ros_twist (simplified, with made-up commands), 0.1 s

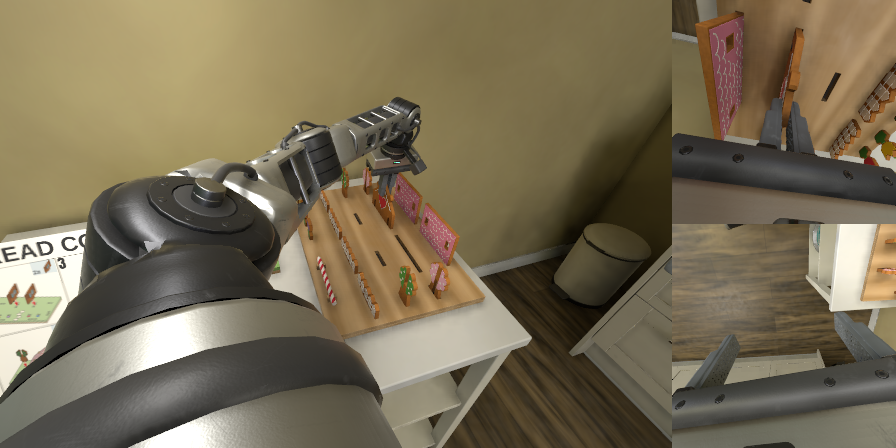R 401 46 347, 0 0 -100, 0 100 0, 110. L 483 619 97, 3 17 -99, -99 17 0, 7. Base. Head 64 39. Camera 77 77 519, 34 70 -63, 90 -44 0

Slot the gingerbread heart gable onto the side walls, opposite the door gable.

right_twist: {linear: {x: 0.000, y: 0.000, z: 0.000}, angular: {x: 0.00, y: 0.00, z: 0.00}}
right_gripper: {position: 0.110}
left_twist: {linear: {x: 0.000, y: 0.000, z: 0.048}, angular: {x: 0.00, y: 0.00, z: 0.00}}
left_gripper: {position: 0.000}
cmd_vel: {linear: {x: 0.000, y: 0.000}, angular: {z: 0.00}}
head: {pan: 0.00, tilt: 0.00}
